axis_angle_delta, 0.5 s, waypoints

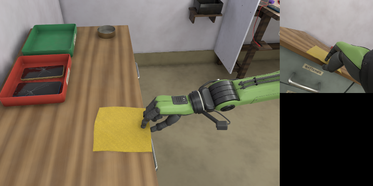R 512 -289 4, 55 -1 -83, 83 -8 55, 6, tips 15 33 124, 15 64 126, 6 43 74, -10 40 66. Camera 601 95 507, -11 -72 -68, -99 13 2

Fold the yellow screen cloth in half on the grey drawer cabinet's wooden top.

position: -0.6 -0.4 0.2; rotation: -0.32 -0.70 0.64 1.6; gripper: 0.1; thumb: 0.4 3.0 -1.2; index: 0.6 -3.2 -1.4; middle: 0.0 0.0 -0.2; ring: 0.0 0.0 -0.2
